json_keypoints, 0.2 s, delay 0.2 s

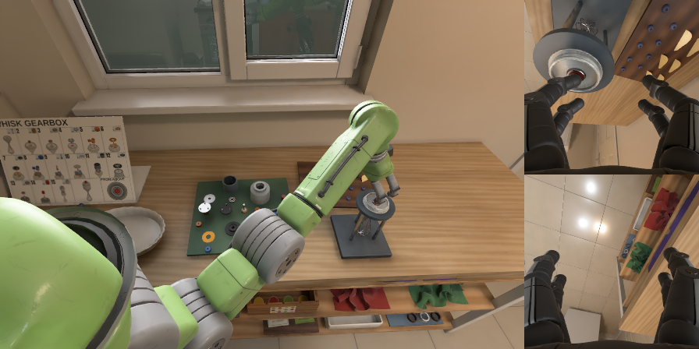R 471 -426 186, 0 0 -100, 64 77 0, 126, tips 18 -74 147, 18 74 147, -18 74 147, -18 -74 147. L 654 -15 202, 34 -22 -91, 66 75 7, 76, tips 19 46 147, 18 -46 145, -18 -46 147, -18 46 147. Base. Head 28 46. Camera 100 37 713, 62 33 -72, 47 -88 0
{"right": {"points": [470.7, -425.8, 305.9, 424.2, -481.9, 185.7, 517.8, -369.7, 186.0], "thumb": [18.4, -73.8, 146.7], "index": [18.4, 73.7, 146.7], "middle": [-18.4, 73.7, 146.7], "ring": [-18.4, -73.7, 146.7]}, "left": {"points": [612.7, 11.4, 311.5, 685.7, 20.4, 205.2, 622.5, -51.1, 198.8], "thumb": [18.8, 46.0, 146.9], "index": [18.4, -45.6, 144.6], "middle": [-18.4, -46.2, 146.5], "ring": [-18.4, 46.3, 146.8]}, "base": [0.0, 0.0, 0.000], "head": [0.489, 0.799]}

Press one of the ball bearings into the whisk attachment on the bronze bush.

{"right": {"points": [472.6, -425.9, 305.4, 425.8, -482.0, 185.4, 519.4, -369.9, 185.4]}, "left": {"points": [612.6, 9.8, 288.2, 686.7, 22.6, 182.7, 622.6, -49.8, 173.7], "thumb": [18.8, 46.3, 146.9], "index": [18.4, -46.7, 147.7], "middle": [-18.4, -46.1, 147.0], "ring": [-18.4, 46.2, 146.9]}}
